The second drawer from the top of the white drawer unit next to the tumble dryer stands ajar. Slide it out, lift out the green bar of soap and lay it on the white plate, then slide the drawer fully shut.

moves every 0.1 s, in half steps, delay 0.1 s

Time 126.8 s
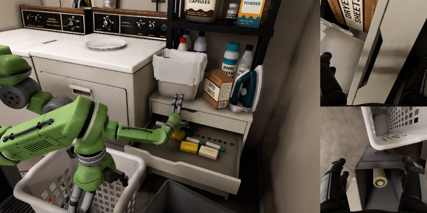C530 R465619331500600500553500585126t518426647i518574647m482574647r482426647e393583341 L538646489553487584531595495126t519594633i518405633m482405633r482591638e430636440

L501490496502502507500t500499501m500501501r500499500
L500488497503502505500t500494504i500508505m500510506r500488506
L501488496502502504500t500485507i500523510m500523511r500473511
L501496498502504504500t500497503i500502502m500503503r500501500
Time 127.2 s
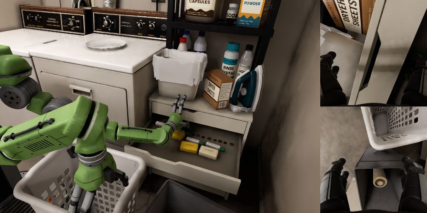C530 R465619331500600500552500585126t518426647i518574647m482574647r482426647e393583341 L540646488555488583526596496126t519589637i518413638m482412637r482583640e429637440

L508498499503508505500t500493504i500511505m500510505r500493503
L517502501506512508500t500503500i500493498m500494498r500512496
L524500502509516511500i500498500m500499500r500504499
L527504502511520512500t500500501i500496499
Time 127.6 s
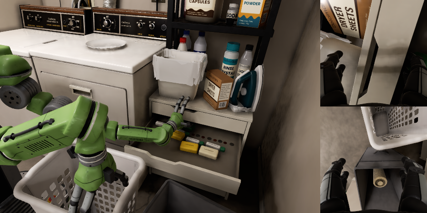C530 R465619331500600500552500585126t518426647i518574647m482574647r482426647e393583341 L543646489561489579521598498126t519583641i518419642m482419642r482580643e429637441

L527506502511522512500t500497502i500501501m500501501r500499501
L526504503509520511500t500495503i500505502m500504502r500494503
L521502502508518509500t500491504i500513505m500511505r500486506
L519502503508518506500t500500501i500500501m500501501r500500499
